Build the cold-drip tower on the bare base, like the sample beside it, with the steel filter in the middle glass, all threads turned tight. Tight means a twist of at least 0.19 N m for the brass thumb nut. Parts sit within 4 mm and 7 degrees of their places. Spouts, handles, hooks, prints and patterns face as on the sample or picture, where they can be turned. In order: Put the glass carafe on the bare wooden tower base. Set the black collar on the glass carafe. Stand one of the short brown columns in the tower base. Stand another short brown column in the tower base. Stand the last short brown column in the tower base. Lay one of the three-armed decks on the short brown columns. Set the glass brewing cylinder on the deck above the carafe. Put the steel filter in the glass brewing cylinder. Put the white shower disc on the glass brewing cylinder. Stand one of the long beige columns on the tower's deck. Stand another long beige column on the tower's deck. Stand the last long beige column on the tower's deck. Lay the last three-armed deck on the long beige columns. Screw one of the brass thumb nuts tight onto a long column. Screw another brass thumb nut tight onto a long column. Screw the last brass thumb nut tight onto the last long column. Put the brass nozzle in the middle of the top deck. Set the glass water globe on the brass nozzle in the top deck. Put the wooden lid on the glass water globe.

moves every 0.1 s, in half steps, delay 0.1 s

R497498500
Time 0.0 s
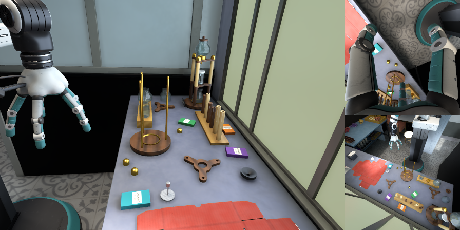C525 R426564368500600500479500598158t500410647i585472647m553573647r447573647l415472647e377416391

Ri502499499l498499499
Ri510497495l490497495
Ri519494489l481494489
Ri518494489l482494489
Ri516495489l484495489
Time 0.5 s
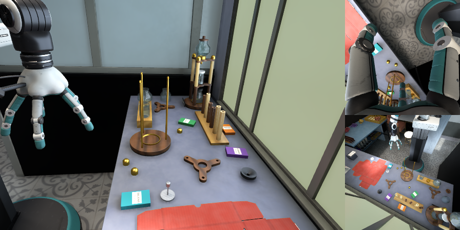C525 R426564368500600500479500598158t500410647i600467639m553573647r447573647l400467639e377416391

Ri512496490l488496490
hold
Ri505499496l495499496
hold
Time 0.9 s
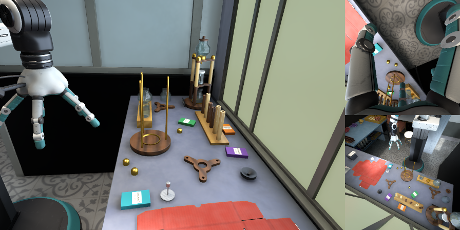C525 R426564368500600500479500598158t500410647i612464629m553573647r447573647l388464629e377416391

R497498511t500504500i501500500m498497500r502497500l499500500
R496498525500498500500t500507500m496494500r504494500
R493496549500494500500t500510500m494492500r506492500
R491494573501492499500t500511500m494491500r506491500
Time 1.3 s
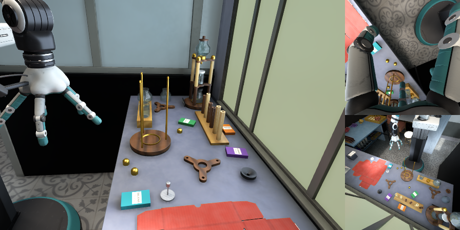C525 R426564373500600500477500597149t500417647i613464629m549567647r451567647l387464629e376415394

R489494596500488497500t500509500m494491500r506491500
R487494614500484497500t500507500m494491500r506491500
R485494624501482499500t500505500m493491500r507491500
R485492627501480499500t500505500m493491500r507491500
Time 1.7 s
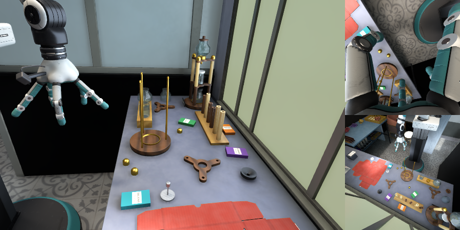C525 R424563396501600500467500594125t500427647i613464629m541556647r459556647l387464629e375411406

R485492627501478499500t500506500m493491500r507491500
R485492627501478499500t500507500m493491500r507491500
R485492627501476499500t500508500m493491500r507491500
R486492628503474497500t500508500m493491500r507491500
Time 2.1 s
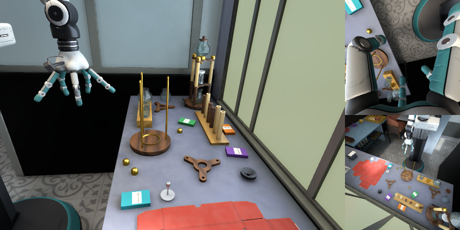C525 R421562423502600500452501588102t500435647i613464629m533546647r467546647l387464629e372409419

R486494628503472497500t500509500m493491500r507491500
R485494627503472497500t500509500m493490500r507490500
R486494625501472499500t500509500m497495500r503495500
R488492627501472499500t500509500m497495500r503495500
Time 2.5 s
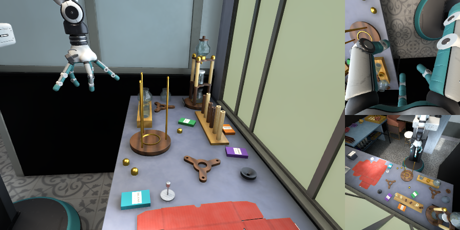C525 R418561451504600501435502576079t500446647i613464629m526536647r474536647l387464629e370409433

R488492627503472497500t500510500
R488492627502470496500t500506500
R488492627500470497500t500506500
R486494625501472499500t500503499m499498499r501498499
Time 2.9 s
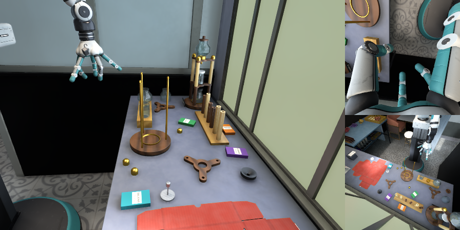C525 R416559478506600501420504560069t500455647i613464629m524533647r476533647l387464629e367411445

R486492625503472497500t500507498i498500502m497496498r503496498l502500502
R486492625500472497500t500502500i500499500m500500499r500500499l500499500
R486492625500472497500m501501500r499501500
R486494625500474497500i501500499l499500499
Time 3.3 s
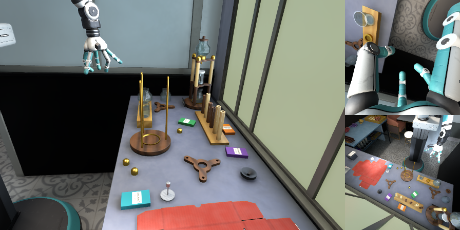C525 R413558506507600502410506543064t500459647i612463630m523532646r477532646l388463630e365417458

R486492625500476497500
R486492625501476499500
R488492624501478499500
R488492624500480497500i502499498l498499498
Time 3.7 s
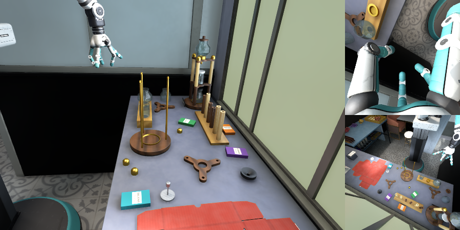C525 R411557533508600502404507526066t500459647i611464631m524533646r476533646l389464631e363425470

R487492623500480497500
R486492615501482499500
R488492597501488499500i501500499l499500499
R490494576501492499500
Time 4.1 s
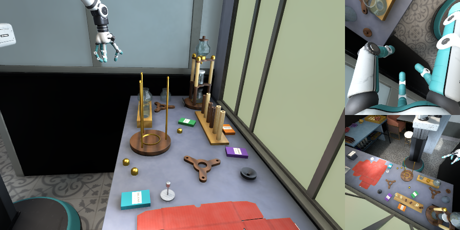C525 R409556556509600503401509515066t500459647i613463629m524533646r476533646l387463629e362434479

R494496554501494499500
R495496534501496499500
R496496517
R497496506
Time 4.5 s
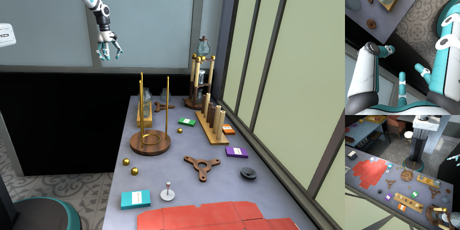C525 R408556567510599503401509511066t500459647i611464631m524533646r476533646l389464631e361443486

hold
hold
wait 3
R499494496
R497494494
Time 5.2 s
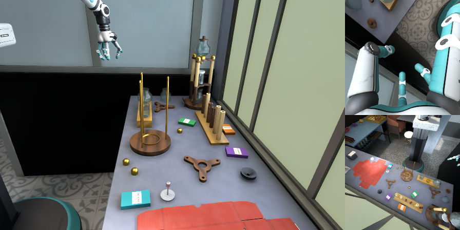C525 R408556568510599503401509511066t500459647i611464631m524533646r476533646l389464631e361443486

hold
hold
hold
B502500500
B507500500
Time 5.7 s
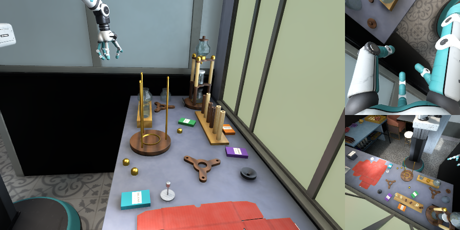C525 R408555567510599503401509511066t500459647i611464631m524533646r476533646l389464631e361442485

B514499500
B521499500
B527499500
B533499500
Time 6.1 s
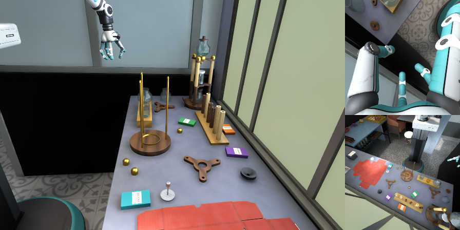C525 R414555568510599503401510511066t500459647i611464631m524533646r476533646l389464631e366443486

B538499500
B543498500
B546498499
B549498499
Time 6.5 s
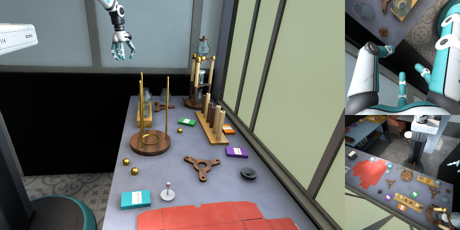C525 R433555572510599503401510511066t500459647i611464631m524533646r476533646l389464631e386443490

R500498497 B551498500
B552498500
B552498500
B550498500
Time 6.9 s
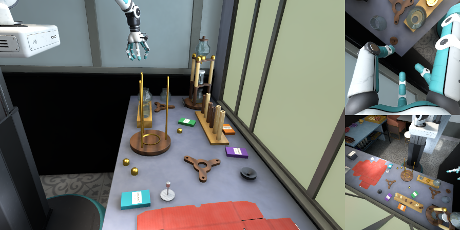C525 R456555575510599503401509511066t500459647i611464631m524533646r476533646l389464631e408443494

B548498500
B546499499
B542499499
B537499500
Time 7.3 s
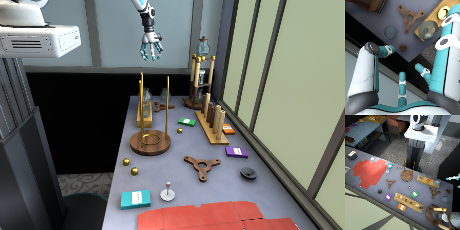C525 R473555578510599503401509511066t500459647i611464631m524533646r476533646l389464631e423442496

B532498500
B526499500
B519499500
B513500500
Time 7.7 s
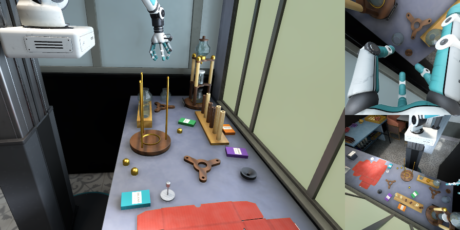C525 R486555580510599503401509511066t500459647i611464631m524533646r476533646l389464631e437442498

hold
hold
hold
hold
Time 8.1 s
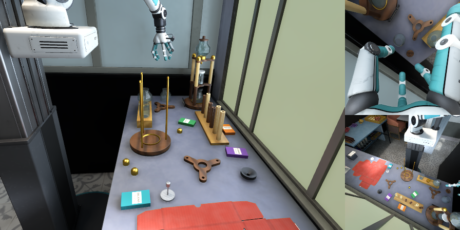C525 R487555581510599503401510511066t500459647i611464631m524533646r476533646l389464631e440442499

hold
hold
R497502497
R497512497e500520503
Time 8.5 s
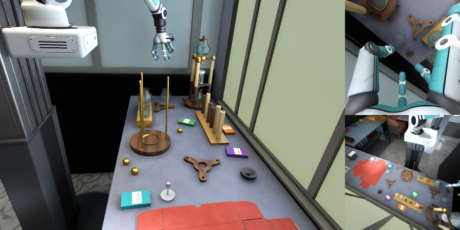C525 R488556581510599503401509511066t500459647i611464631m524533646r476533646l389464631e441443499

R497526497e500534503
R497538497e500546503
R499546499e501550504
R497548497e501550504
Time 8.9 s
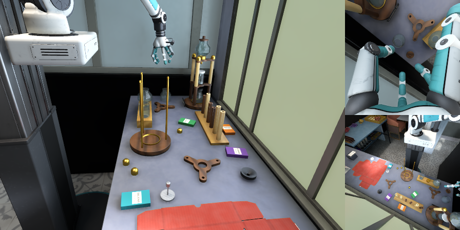C525 R488564581510599503401509511066t500459647i611464631m524533646r476533646l389464631e441451499

R497542497e500546503
R497538497e500546503
R499538496e500546503
R499538496e500546503
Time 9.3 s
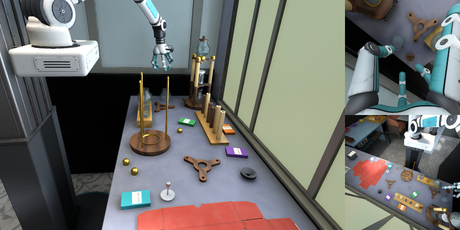C525 R488573581510599503401509511066t500459647i611464631m524533646r476533646l389464631e441460500

R499538499e500546503
R499536499e500544503
R497536497e500544503
R499538496e500546503
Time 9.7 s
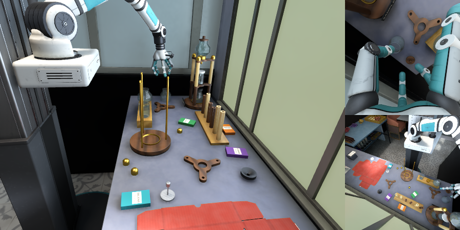C525 R488582581510599503401509511066t500459647i611464631m524533646r476533646l389464631e441468500

R497538497e500546503
R499536499e500544503
R499534499e500542503
R499532496e500542503
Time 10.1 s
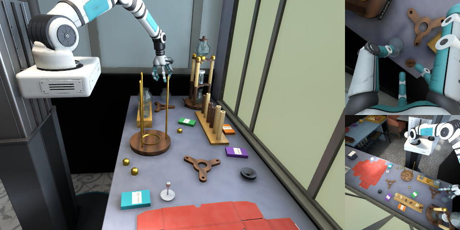C525 R488589581510599503401509511066t500459647i611464631m524533646r476533646l389464631e441475500

R499526496e499540499
R499514499e499528499
hold
R499496499
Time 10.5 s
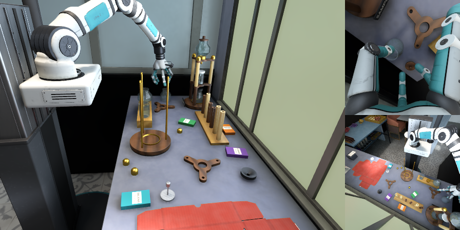C525 R488594581510599503401509511066t500459647i611464631m524533646r476533646l389464631e440482499

hold
hold
hold
R500500500501508501500
R503500503503518500500
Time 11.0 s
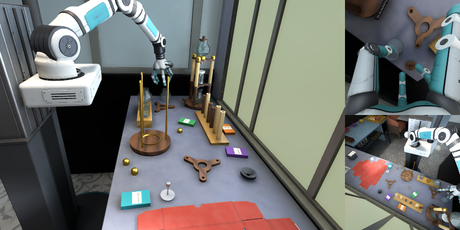C525 R488594581510599503401509511066t500459647i611464631m524533646r476533646l389464631e441482499

R505500506504528502500
R505500509506538503500
R507500510507548505500
R507500510507554505500
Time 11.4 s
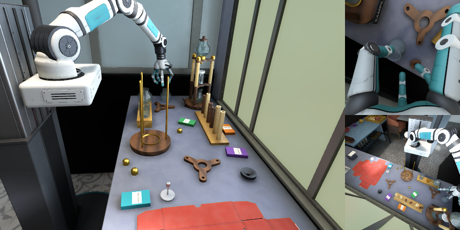C525 R489595583509600504407507535066t500459647i611464631m524533646r476533646l389464631e442485500

R507500510507556505500
R507502507507554505500
R505500506507552505500
R505498506505550506500
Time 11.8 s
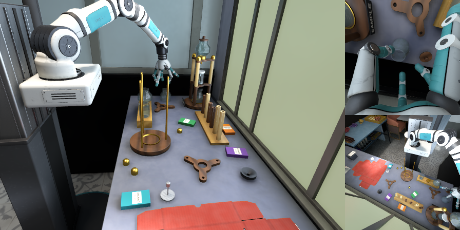C525 R491596585507600506428501569066t500459647i611464631m524533646r476533646l389464631e443487501

R504500507505548506500
R504500507505546506500
R504498504505542506500
R504498504504540504500
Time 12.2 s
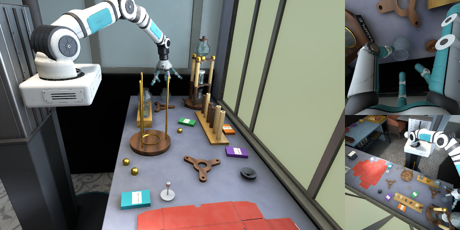C525 R492596587505600507457495590066t500459647i611464631m524533646r476533646l389464631e444490501

R504500504504540504500
R505500506504538504500
R505500506504534504500
R503500506504532504500
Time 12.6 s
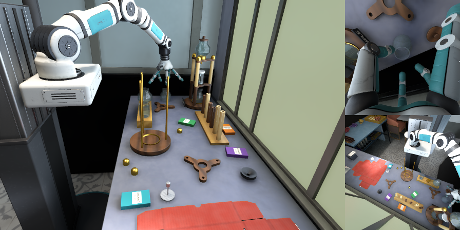C525 R493596589504600509485492598066t500459647i611464631m524533646r476533646l389464631e445492502

R503504503503532503500
R503506503503528503500
R501510501503520503500
R500514500501512501500
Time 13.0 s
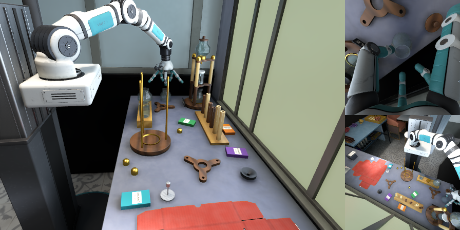C525 R494598590503599510506490599066t500459647i611464631m524533646r476533646l389464631e446495502

hold
R499502499500502500500
hold
R497498497
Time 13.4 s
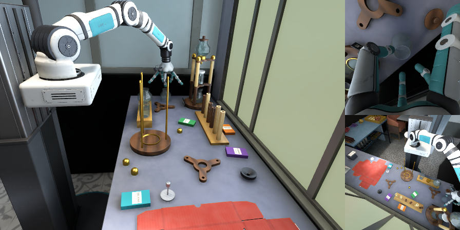C525 R494600591503599510511490599066t500459647i611464631m524533646r476533646l389464631e446496503

R497498497500502500500
R497502497500512500500
R497506497500526500500
R497514497500544500500
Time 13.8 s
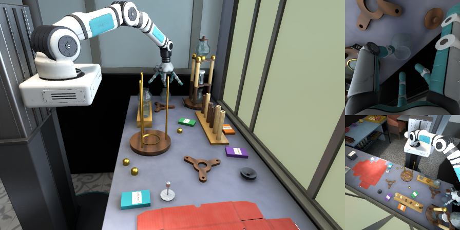C525 R494601590503599510517490598066t500459647i611464631m524533646r476533646l389464631e446496503

R496520498500558500500
R496526498501566499500
R497526497501566499500
R497526497500564500500i502499498
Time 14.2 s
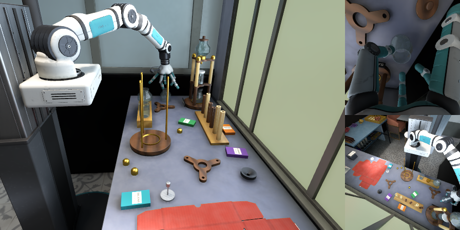C525 R494606591507599507556490582066t500459647i611464631m524533646r476533646l389464631e445500505

R499522499501560501500
R497520497500548500500
R497514497500534500500
R497506497501516499500
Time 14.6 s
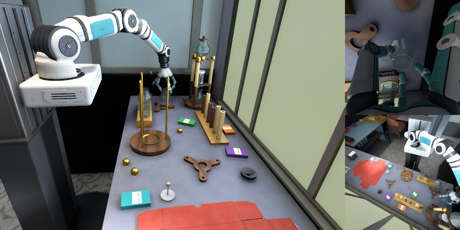C525 R494610590509599504582490556066t500459647i613463629m524533646r476533646l389464631e445504506

R500500497501504499500
hold
R497498497500500500500
hold
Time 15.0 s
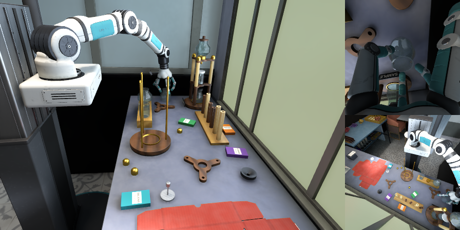C525 R494612590510599504586490550066t500459647i613463629m524533646r476533646l389464631e445505506

R499496499500498500500
R500496497501488501500
R500498497501476504500
R500496497501462507500
R500496497501450507500
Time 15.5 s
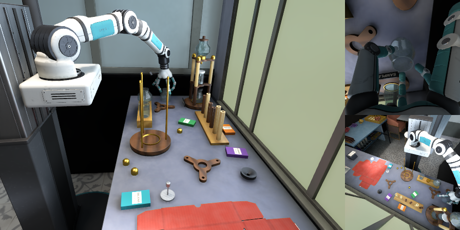C525 R494612590508600505581491557066t500459647i613463629m524533646r476533646l389464631e445505506

R500498497502444509500
R500498497502442509500
R500498497502444509500
R500498497501448507500
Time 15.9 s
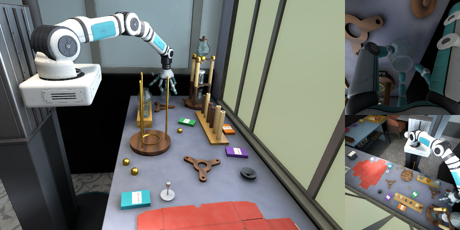C525 R494612591498600508549494587066t500459647i613463629m524533646r476533646l389464631e449508505

R500498497500460506500
R499498496501472504500
R499496496501484501500
Rl498499498
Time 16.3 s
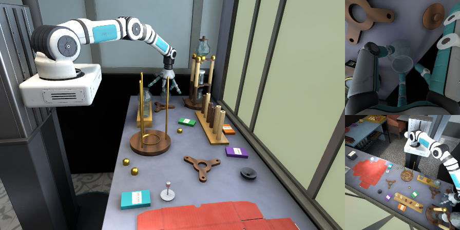C525 R494612590492599507524495597066t500459647i613463629m524533646r476533646l389464631e450511504

R499496499500500500500
hold
R497498497
hold
